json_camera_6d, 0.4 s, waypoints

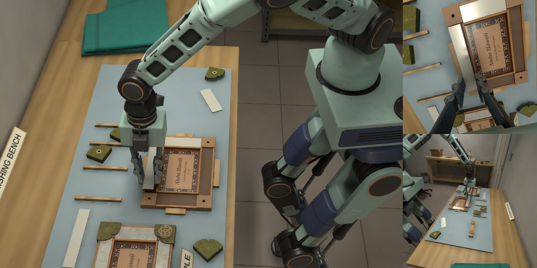R -124 95 1229, 1 72 70, 100 4 -5, 26. Base. Camera 1037, -1 -67 -74
{"arm": {"position": [-0.124, 0.095, 1.229], "rotation": [0.065, -0.695, 0.716, 0.998, 0.040, -0.052], "gripper": 0.026}, "base": [0.000, 0.000, 0.000]}

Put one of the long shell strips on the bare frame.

{"arm": {"position": [-0.123, 0.098, 1.232], "rotation": [0.064, -0.694, 0.717, 0.998, 0.039, -0.051], "gripper": 0.019}, "base": [0.000, 0.000, 0.000]}
